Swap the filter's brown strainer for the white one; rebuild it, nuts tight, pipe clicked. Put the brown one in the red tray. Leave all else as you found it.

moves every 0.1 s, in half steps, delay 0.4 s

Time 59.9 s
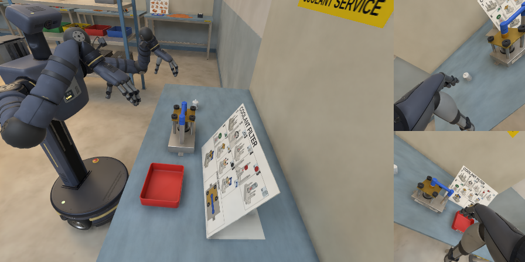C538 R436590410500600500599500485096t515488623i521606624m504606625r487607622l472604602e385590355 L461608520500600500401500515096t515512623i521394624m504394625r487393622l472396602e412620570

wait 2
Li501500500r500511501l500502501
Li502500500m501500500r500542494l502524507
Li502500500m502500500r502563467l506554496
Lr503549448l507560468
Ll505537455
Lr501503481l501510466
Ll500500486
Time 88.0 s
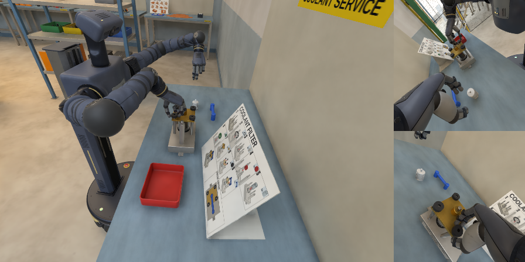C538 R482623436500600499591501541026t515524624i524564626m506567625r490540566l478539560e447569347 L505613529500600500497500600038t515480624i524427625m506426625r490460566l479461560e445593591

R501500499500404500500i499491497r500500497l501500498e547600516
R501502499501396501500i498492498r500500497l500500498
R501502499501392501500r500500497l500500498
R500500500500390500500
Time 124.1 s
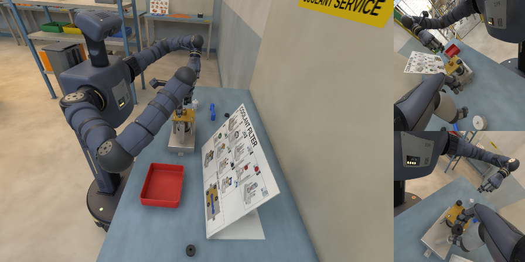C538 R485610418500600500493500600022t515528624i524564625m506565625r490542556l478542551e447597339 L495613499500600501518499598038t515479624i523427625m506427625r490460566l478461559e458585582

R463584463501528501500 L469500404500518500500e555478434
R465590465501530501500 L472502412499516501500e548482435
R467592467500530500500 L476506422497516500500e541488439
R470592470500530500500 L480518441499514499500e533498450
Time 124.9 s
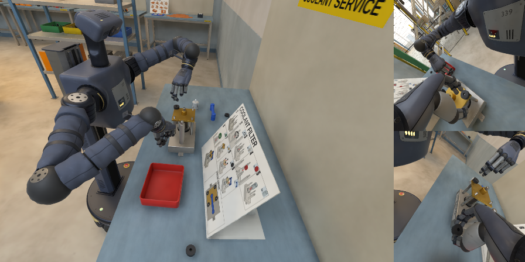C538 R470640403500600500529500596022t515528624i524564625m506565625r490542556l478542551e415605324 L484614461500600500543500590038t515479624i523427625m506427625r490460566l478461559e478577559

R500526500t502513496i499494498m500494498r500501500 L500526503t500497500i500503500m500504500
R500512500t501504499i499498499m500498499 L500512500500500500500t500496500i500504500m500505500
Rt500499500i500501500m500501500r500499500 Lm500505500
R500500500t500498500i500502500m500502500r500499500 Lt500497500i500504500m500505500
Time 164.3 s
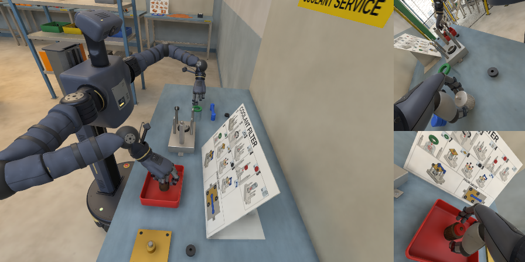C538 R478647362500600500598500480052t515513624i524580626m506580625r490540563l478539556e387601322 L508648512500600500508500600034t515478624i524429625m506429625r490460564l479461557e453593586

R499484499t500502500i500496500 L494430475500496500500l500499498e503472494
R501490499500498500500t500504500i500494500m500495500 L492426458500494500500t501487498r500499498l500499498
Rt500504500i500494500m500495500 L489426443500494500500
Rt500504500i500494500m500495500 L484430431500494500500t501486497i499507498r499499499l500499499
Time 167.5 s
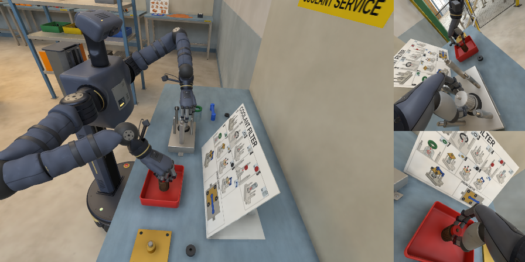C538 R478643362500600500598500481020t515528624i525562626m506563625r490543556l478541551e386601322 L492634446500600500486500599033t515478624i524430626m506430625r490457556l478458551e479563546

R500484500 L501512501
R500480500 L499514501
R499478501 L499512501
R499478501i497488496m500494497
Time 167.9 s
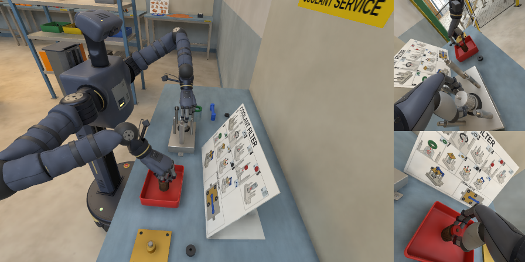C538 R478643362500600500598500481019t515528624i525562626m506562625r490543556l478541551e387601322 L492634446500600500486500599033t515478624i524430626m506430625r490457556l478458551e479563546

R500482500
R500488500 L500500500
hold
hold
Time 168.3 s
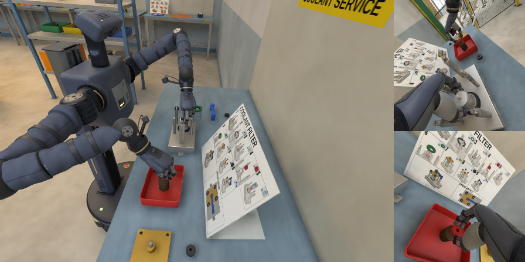C538 R478639362500600500598500480019t515528624i525562626m506562625r490543556l478541551e387600322 L493636446500600500486500599033t515478624i524430626m506430625r490457556l478458551e479564545

hold
R501482501501498501500 L500508500e500496494
R504458501500496500500 L500514500t501488497i499507498m500505498
R507436504500494500500 L499510501t500496499i500502499m500502499
R507424504500494500500 L499504501t500501500i500499500m500499500
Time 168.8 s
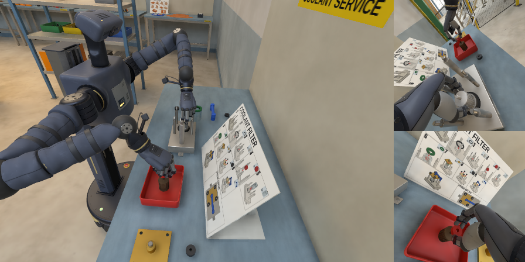C538 R478637362500600500598500481020t515527625i524562626m506562625r490543556l478541551e387600322 L493636446500600500486500599033t515478624i524430626m506430625r490457556l478458551e480564545

R507424504500494500500 Lt500502500i500498500m500498500
R506434503500494500500 L500500500t500503500i500497500m500497500
R503452503 Lt500504500i500496500m500496500
R503470503500496500500 Lt500507500i500492500m500493500r500502504l500500503
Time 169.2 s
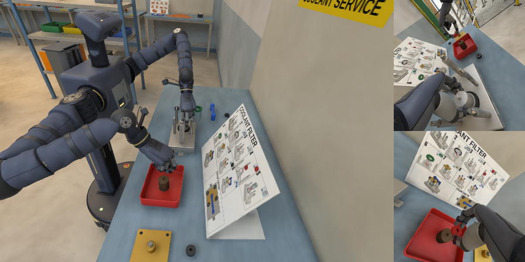C538 R479629362500600500599500483020t515528625i524562626m506562625r490543556l478541551e390599321 L492638446500600500486500599034t515478624i524430625m506430625r490457556l478458551e480564545

R501484501 Lt500505500m500494500r500501503l500501503
Lr500502506l501502506
Lr500501504
Ri498487496m500495499 Lr500500504l500500503
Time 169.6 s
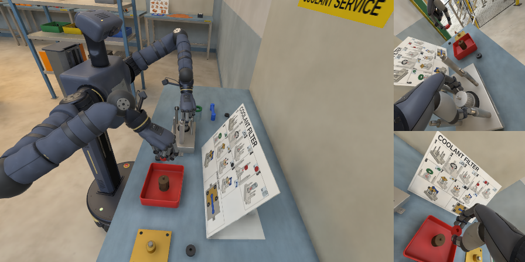C538 R480615363500600500599500487020t515528625i524562626m506562625r490543556l478541551e395597321 L493638446500600500486500599041t515482624i524426625m506426625r490457556l478458551e480564545

Lr500500502l500500502
Lr500500502
L500486500
L500462500r500500502l500500501
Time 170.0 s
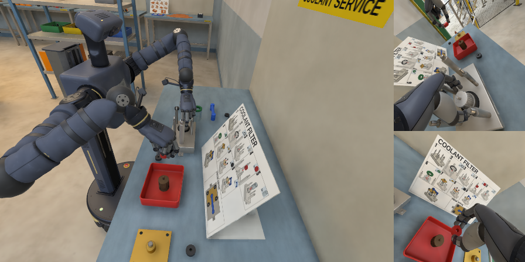C538 R480613363500600500599500488020t515528625i524562626m506562625r490543556l478541551e396596321 L492638446500600500486500599052t515486624i524420625m506420625r490459562l479460557e480564545

L500436500r500501501
L500420500r500501501e482476510
L500422503500492500500t500508500i500492500m500491500
L503436508500480500500t500511500i500489500m500488500
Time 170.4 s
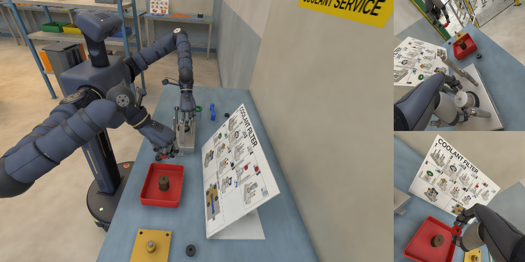C538 R480613363500600500599500488020t515528624i524562626m506563625r490543556l478541551e396596321 L492637446500600500486500599052t515487624i524420625m506420625r490459564l478461559e480564545

L507452518500470500500
L514466531500466500500
L518478541500464500500e459468521
L520488545500462500500e459470521
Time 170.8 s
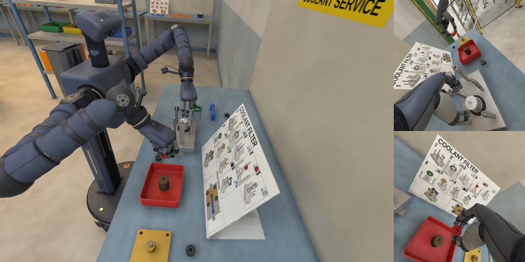C538 R480613363500600500599500488020t515528624i524562626m506563625r490543556l478541551e396596321 L493621446500600500481500598061t515491624i524415625m506415625r490460566l478460559e474557548

L521496547500462500500e463476520
L521504547501464501500e469484520
L521510547503464500500e482500521
L521514544501462499500e490510524
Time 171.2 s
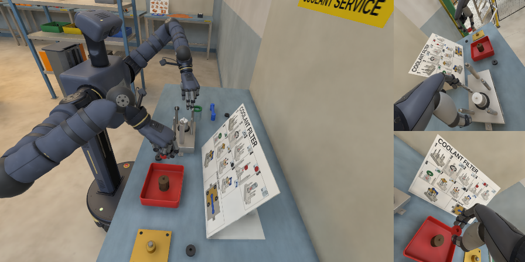C538 R480613363500600500599500488020t515528624i524562626m506563625r490543556l478541551e396596321 L496614454500600500456500590074t515497624i524409625m506408625r490460566l478460559e465550553

L520520542500462500500e497516523
L518526541500464500500e500516517
L517532537501464499500e508520514
R500500500 L514536531501462499500e511516506
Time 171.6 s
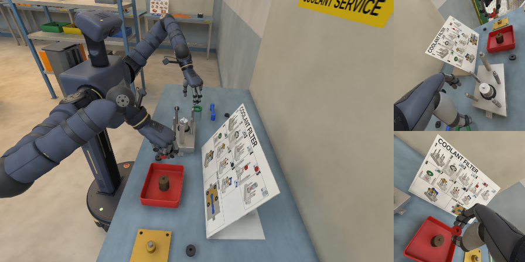C538 R480613363500600500599500488020t515528624i524562626m506563625r490543556l478541551e396596321 L500615462500600500436500577074t515498624i524409625m506408625r490460566l478460559e461549557

L513538530500462500500e513516501
L513540530501464501500e518524501
L514540528500464500500e520520497
L514542528500462500500e520516494
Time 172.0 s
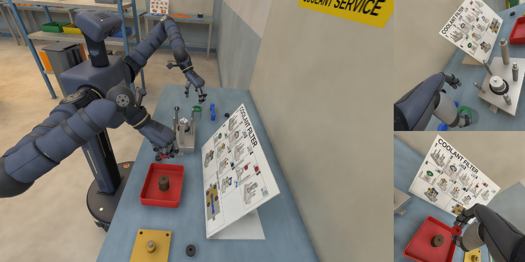C538 R480613363500600500599500488020t515528624i524562626m506563625r490543556l478541551e396596321 L504620471500600500417500556074t515498624i524409625m506408625r490460566l478460559e461553561

L511538525501466499500e523524497
L508532523501472499500e520526497
Ri497486495m500494497 L507522516500480500500
hold
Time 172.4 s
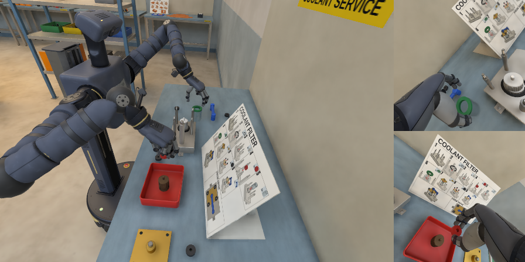C538 R480613363500600500599500488020t515528624i524562626m506563625r490543556l478541551e396596321 L507629478500600500405500530074t515498624i524409625m506408625r490460566l478460559e465557561

hold
hold
hold
hold
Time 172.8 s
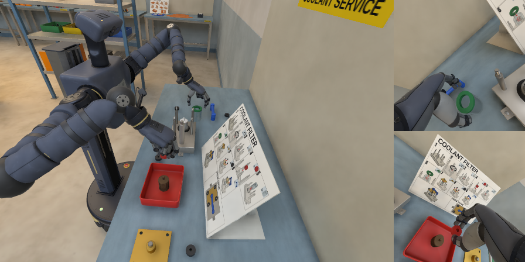C538 R480613363500600500599500488020t515528625i524562626m506562625r490543556l478541551e396596321 L509636483500600500400500509074t515498624i524409625m506408625r490460566l478460559e469562561

L501516504
L501532507
L500538506
L499536501e517526500
Rm500495498 L499528499e516528501
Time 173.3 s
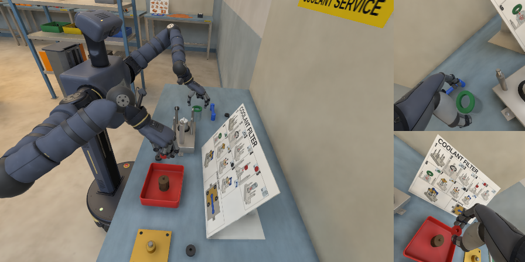C538 R480613363500600500599500488020t515527625i523562626m506562625r490543556l478541551e396596321 L510636483500600500400500509074t515498624i524409625m506408625r490460566l478460559e469561561

L500520500t500494500i500505500m500505500e511524503
Le506514500
L500502500t500494500i500505500m500505500
Lt500495500i500505500m500505500
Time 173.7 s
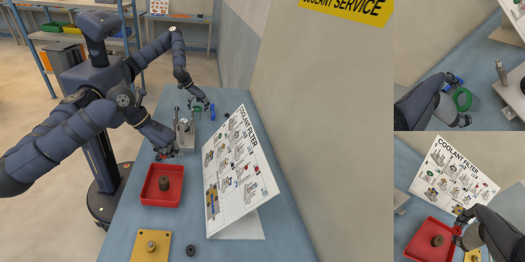C538 R480613363500600500599500488020t515527625i523562626m506562625r490543556l478541551e396596321 L510643484500600500400500509074t515498624i524409625m506408625r490460566l478460559e472566561

Lt500495500i500505500m500505500
Lt500495500i500505500m500505500
Lt500496500i500505500m500505500
Lt500501500i500505500m500505500
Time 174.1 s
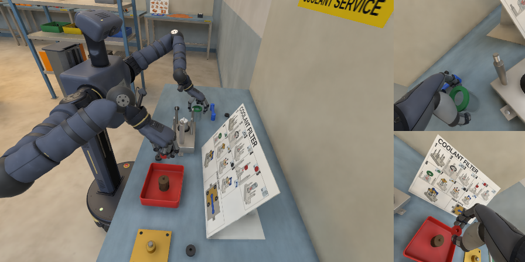C538 R480613363500600500599500488020t515527625i523562626m506562625r490543556l478541551e396596321 L510646483500600500400500509064t515492624i524414625m506413625r490460566l478460559e473569561

Lt500499500i500501500m500500501
Lt500491500i499502500m500501500r500500499l501500499
Lt501483499i499505500m500504499r500500497l501500497
Rt502517495m501496498 Lt501481498i499508499m500508498
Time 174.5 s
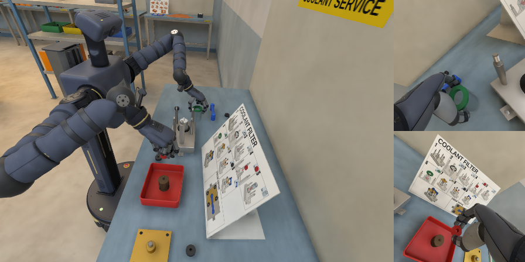C538 R480613363500600500599500488020t515527625i523562626m506562625r490543556l478541551e396596321 L510646483500600500400500509054t515488624i524419625m506419625r490460566l478460559e473569561

Lt501484498r500500497l501500497
Lt501483497i499511499m500510498r500500497
Ll500500498
R501500504 L499498504r500500497l500500498
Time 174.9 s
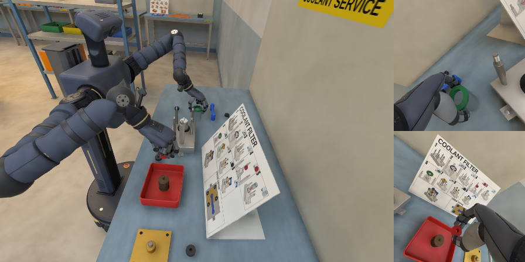C538 R480613363500600500599500488020t515527625i523562626m506562625r490543556l478541551e396596321 L510646483500600500400500509052t515486625i524419626m506420625r490460565l479460558e473569561

R503498525 L497484523500498500500
R507496552e538480504 L496468544t501482497r500499497l500499498
R513494581 L493452566500498500500
R516490600 L490442581500498500500
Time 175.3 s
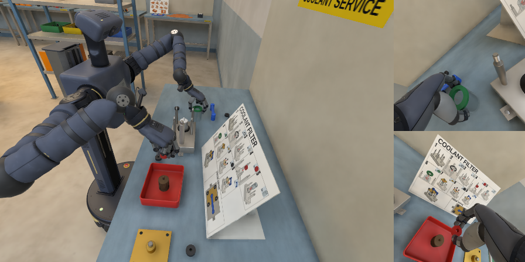C538 R480613363500600500599500488020t514527624i524561626m507563625r490543556l478541551e396596321 L510646483500600500400500509051t515486624i524420626m506421625r490460561l479460555e473569561

R516492609 L490436586500498500500m500508498r500499499l500499498e419536581
R516492606 L490436589501496501500e421548574
R516494606 L490436589e422548564
R516494606 L490434586500498500500r499499499e426542548
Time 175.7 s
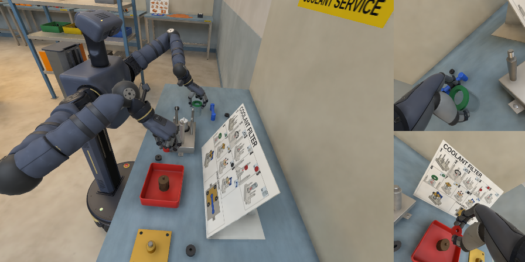C538 R482612373500600500599500488020t514527624i524561626m507563625r490543556l478541551e404592322 L509640492500600500400500507051t515486624i524420626m506421625r490459558l479459553e465570571

R516494606 L492438582500498500500e438542537
R516494606 L492446574501498501500
R516500603t504517496i498487495m499495499e583460578 L494460554501498501500
R516510598e574468579 L497474534
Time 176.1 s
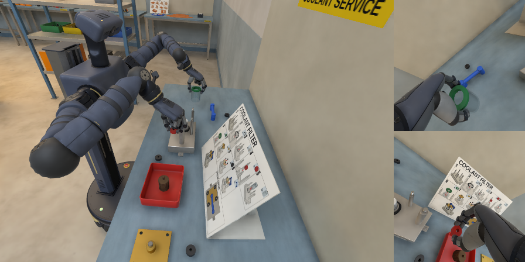C538 R486611397500600500599500488020t514527624i524561626m507563625r490543556l478541551e426584329 L507626511500600500400500505051t515486624i524420626m506421625r490459557l478459551e447579587

R514526593e569482581 L499488516
R514542591 L500496506
R513550583
R510550569
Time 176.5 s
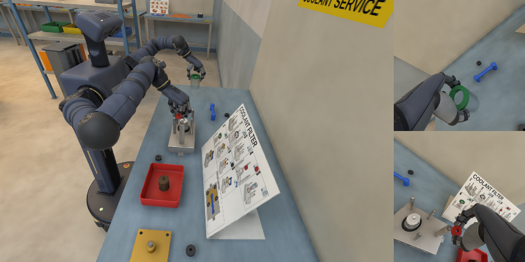C538 R489610420500600500599500488020t514527625i524561626m506563625r490543556l478541551e447575344 L505614527500600500400500504051t515486624i524420626m506421625r490458556l478458551e436587593

R504544544
R501540521
R500532506
R500524500 L500498497
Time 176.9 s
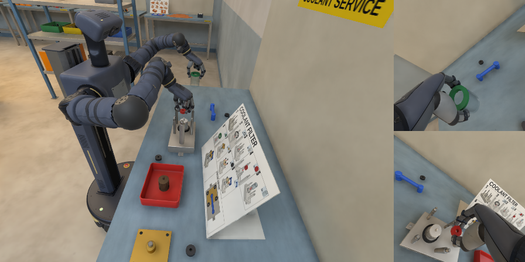C538 R492618440500600500599500488020t515527625i524561626m506562625r490543556l478541551e461573362 L505613529500600500400500504051t515486624i524420626m506421625r490458556l478458551e435588593

R499512499
hold
hold
hold
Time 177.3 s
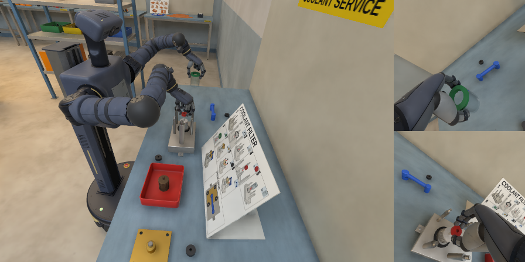C538 R493627446500600500599500488020t515527625i524561626m506562625r490543556l478541551e466577368 L505613529500600500400500504051t515486624i524420626m506421625r490458556l478458551e435588593

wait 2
R500506500
R499512499
R497514500t502518495m500497499
R500512500
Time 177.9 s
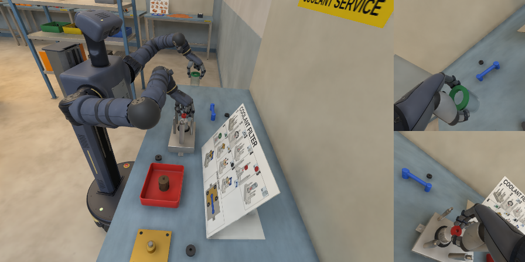C538 R493628446500600500599500488020t515527625i524561626m506562625r490543556l478541551e466578368 L505613529500600500400500504051t515486624i524420626m506421625r490458556l478458551e435588593

R500506500e499496501
hold
hold
hold
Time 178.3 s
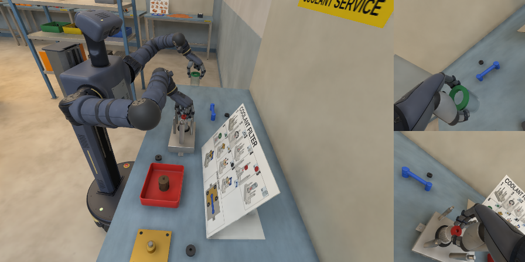C538 R493630446500600500599500488020t515527625i524561626m506562625r490543556l478541551e467579368 L505613529500600500400500504051t515486624i524420626m506421625r490458556l478458551e435588593

hold
hold
R499500499
hold
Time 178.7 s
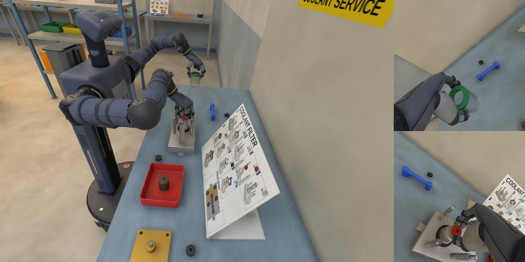C538 R493631446500600500599500488020t514527625i524561625m506562625r490543556l478541551e466578368 L505613529500600500400500504051t515486624i524420626m506421625r490458556l478458551e435588593

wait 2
R500508500
R500516500
R499516499
R499510499t503514497i499491497
R500504500t501505499i500497499m500499499
Rt500499500i500501500m500501500
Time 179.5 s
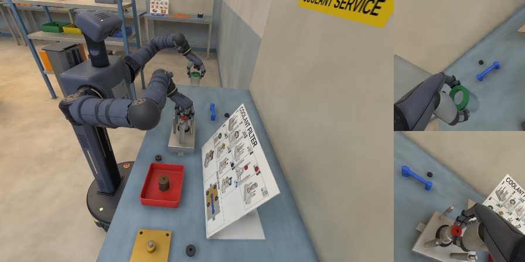C538 R493632446500600500599500488020t514527625i524561625m506562625r490543556l478541551e467579368 L505613529500600500400500504051t515486624i524420626m506421625r490458556l478458551e435588593

Rt500498500i499502500m500502500
Rt500497500i499503500m500503500
Rt500496500i500504500m500504500
Rt501491500i500512500m500510500r500498504l500500503
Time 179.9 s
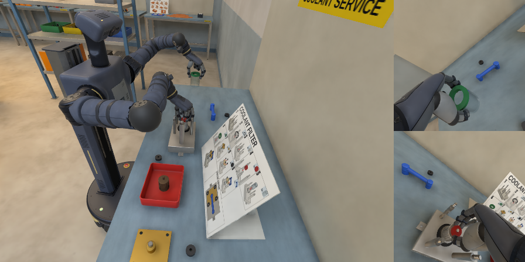C538 R493634446500600500599500488021t514526625i524562626m506563625r490543556l478541551e467580367 L505613529500600500400500504051t515486624i524420626m506421625r490458556l478458551e435588593

Rt501495500i500510500r500499504l500499503
Rr500498507l501498506
Rl500499503
R500496500r500500503l500500503
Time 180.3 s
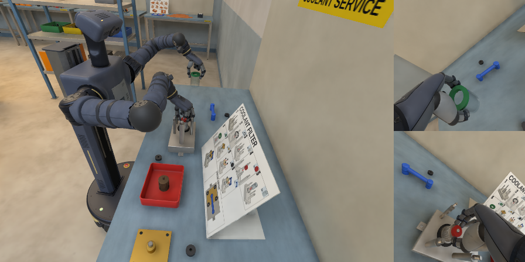C538 R493634446500600500599500488029t514522625i524566626m506567625r490543556l478541551e467580368 L505613529500600500400500504051t515486624i524420626m506421625r490458556l478458551e435588593

R500474500m501500500r500500502l500500502
R499450499r500500502 L499498496
R499436493t500501500 L496494476
R497436486r500500501l501500501 L490490451
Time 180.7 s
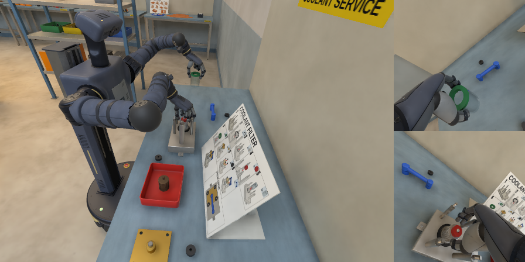C538 R493634446500600500599500488042t515518625i524575626m506575625r490540563l478540556e467580368 L505613529500600500400500504051t515486624i524420626m506421625r490458556l478458551e435588593

R497444472499502501500 L487486422
R496454459 L486484404
R493466445l500499501e463488449 L484484397e554412443
R490474428e452496435 L484482397
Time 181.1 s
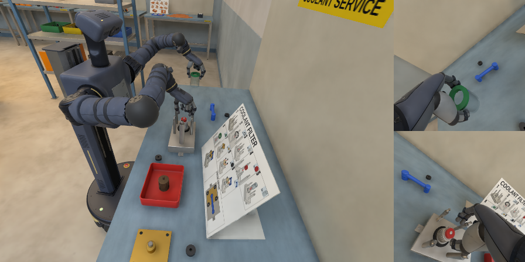C538 R493623445500600500599500488041t515518625i524575626m507575625r490541565l478540558e465576367 L504612526500600500400500504051t515486624i524420626m506421625r490458556l478458551e437586593

R489478412500502500500e442510422 L483480395
R487482402e432518418 L483482395
R487492400500502500500e425526419 L486482395
R489502401e421534424 L484482397
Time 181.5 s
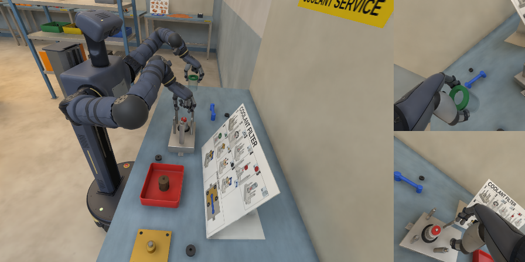C538 R492614435500600500599500487041t515519625i524575626m507575625r490541566l479539560e459572360 L501609505500600500400500504051t515486624i524420626m506421625r490458556l478458551e447571584

R487516402500502500500e418540432 L484482397
R487526402 L483484398m499508499r500499499
R487532400500502500500 L484490402
R487534400 L486496409
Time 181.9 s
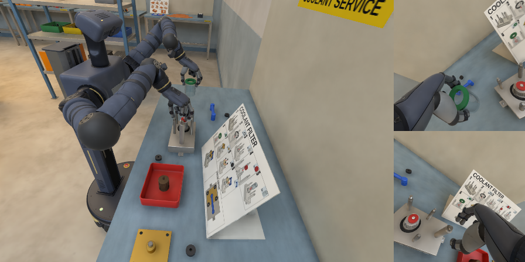C538 R489612414500600500599500486041t515519625i524575626m507575625r490540566l479539560e445576342 L498605482500600500400500503051t515486624i524420626m506421625r490458556l478458551e457554566

R487534400499502501500 L487510422
R487534400 L490528436e514488429
R487534400500502500500 L494552455
R487534400 L494572469
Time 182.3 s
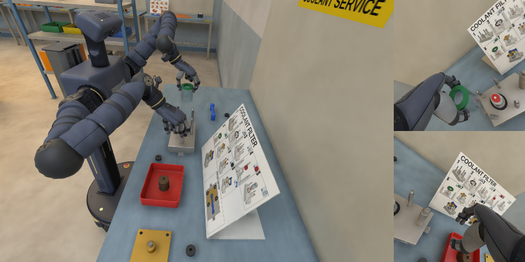C538 R486617392500600500599500485041t515519625i524575626m507575625r490540566l479539560e425586328 L494603460500600500400500503051t515486624i524420626m506421626r490457556l478458551e464544544

R489534398500502500500 L497584483
R489534398 L499584496
R487534400499502499500 L500566503e517518477
R486534401499504499500 L500546503
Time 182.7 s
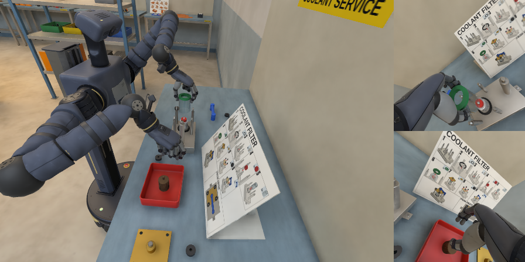C538 R483625370500600500599500484041t515519625i524575626m507575625r490540566l479539560e403595322 L492611448500600500400500503051t515486624i524420626m506421626r490457556l478458551e468541528

R486534398 L499530501
R486534398500502500500e456510510 L500522500
R487536400e467510510 L500512500t500482497
R489534401500502500500e477508508 L500504500
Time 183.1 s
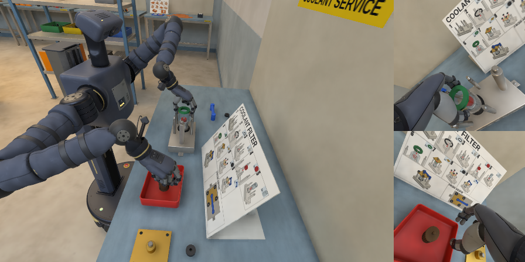C538 R481633348500600500598500483041t515519625i524575626m507575625r490540566l479539560e385600322 L492627446500600500400500504051t515486624i524420626m505421626r490457556l478458551e474546522

R489530407e486504506
R487528417
R491522438
R496514462
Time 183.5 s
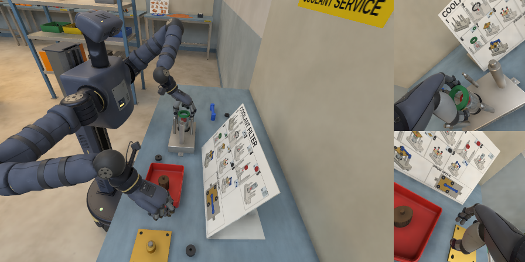C538 R478641325499600500598501481041t515519625i524575626m507575625r490540566l479539560e375602324 L492631446500600500400500504051t515486624i524420626m505421626r490457556l478458551e475548520

R500504483
R499500496
hold
hold
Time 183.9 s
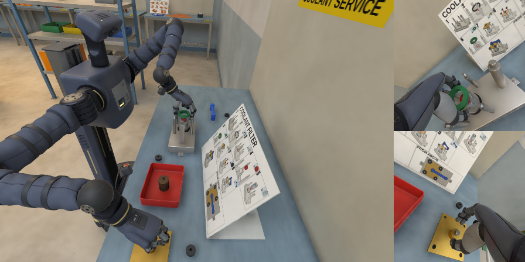C538 R476646309500600501598500481041t515519625i524575626m507575625r490540566l479539560e373602324 L492631446500600500400500504051t514486624i524420626m505421626r490457556l478458551e475548520

R501500501500502500500
hold
hold
hold
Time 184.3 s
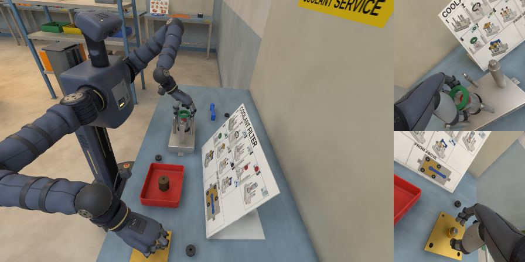C538 R476646308500600500598500481041t515519625i524575626m507575625r490540566l479539560e373602324 L492631446500600500400500504051t514486624i524420626m505421626r490457556l478458551e475548520

hold
R500520497 L501500501
R500540494 L503504500
R500542497 L501510499
R500530500t500506500i500495500m500495500 L500514500
R499514501i500494500 L499510501
